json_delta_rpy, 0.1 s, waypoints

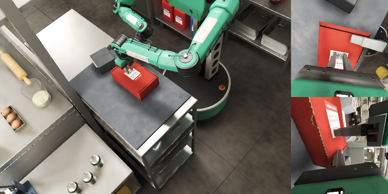R 526 -81 980, 91 5 -41, 41 1 91, 0. L 555 -17 982, 1 2 -100, -100 -7 -1, 22. Base. Camera 988 808 2161, -27 -45 -85, -72 68 -14

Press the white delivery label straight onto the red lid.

{"right": {"position": {"x": 0.9, "y": 1.0, "z": -3.5}, "rotation": {"roll": 0.0, "pitch": 0.5, "yaw": 0.3}}, "left": {"position": {"x": 0.4, "y": -3.9, "z": -2.9}, "rotation": {"roll": -0.4, "pitch": 0.3, "yaw": -0.3}}, "base": {"forward": -0.8, "left": 0.0, "turn_left": 0.0}}
